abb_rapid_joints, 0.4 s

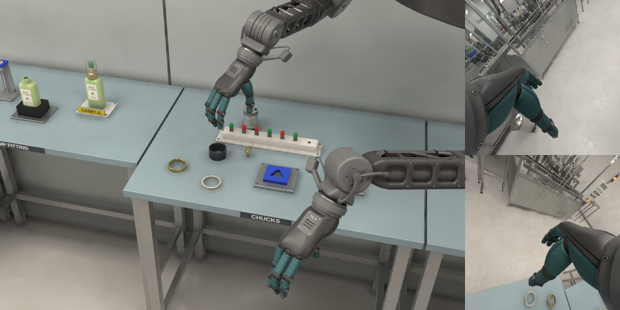R joints -28 29 5 131 17 -65 19, 382 -319 337, 0 0 -100, 100 -4 0, 84, tips 15 -3 124, 21 95 125, 4 97 125, -12 97 122. L joints 25 12 -37 83 2 -66 38, 599 95 292, 0 0 -100, -100 0 0, 96, tips 15 12 123, 21 -106 124, 4 -106 125, -13 -107 122. Torso joints 747. Base. Camera 1210 593 1171, -53 -59 -61, -74 67 0
T_ROB_R: MoveAbsJ [-28.0,28.8,5.1,130.7,16.8,-65.0,18.9], vmax, fine, tool0;
T_ROB_R: g_MoveTo 83.9;
T_ROB_R: Set_thumb [15.1,-2.9,124.3];
T_ROB_R: Set_index [21.0,95.2,125.4];
T_ROB_R: Set_middle [4.0,97.0,125.4];
T_ROB_R: Set_ring [-12.5,97.1,121.7];
T_ROB_L: MoveAbsJ [24.7,12.2,-37.2,82.8,2.2,-65.7,37.9], vmax, fine, tool0;
T_ROB_L: g_MoveTo 96.0;
T_ROB_L: Set_thumb [15.0,12.0,123.1];
T_ROB_L: Set_index [21.1,-105.6,124.2];
T_ROB_L: Set_middle [4.0,-106.2,125.3];
T_ROB_L: Set_ring [-12.6,-106.9,121.5];
Set_torso [746.6];
Set_base [0.0,0.0,0.0];

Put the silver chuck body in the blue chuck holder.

T_ROB_R: MoveAbsJ [-44.0,19.4,15.6,131.8,9.8,-55.9,25.5], vmax, fine, tool0;
T_ROB_R: g_MoveTo 65.1;
T_ROB_R: Set_thumb [15.1,7.4,124.5];
T_ROB_R: Set_index [21.0,87.3,126.5];
T_ROB_R: Set_middle [4.0,88.3,125.4];
T_ROB_R: Set_ring [-12.5,89.0,121.7];
Set_base [0.0,0.1,0.0];
